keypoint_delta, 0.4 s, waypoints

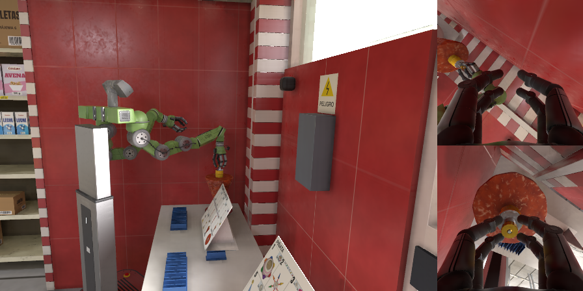R 15 507 2023, 0 100 0, 62 0 -79, 23, tips 18 -19 147, 18 20 147, -18 20 146, -18 -19 147. L -254 226 2093, 82 35 45, 2 -81 59, 23, tips 19 19 146, 18 -20 147, -18 -20 147, -18 20 147. Base. Camera 864, 0 17 98, 100 -1 0

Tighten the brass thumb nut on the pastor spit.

R500500500488499468512499534t500500500i500500500m500500500r500500500 L500500500501496503501503498t500500501i500500500m500499500r500500500 B500500500
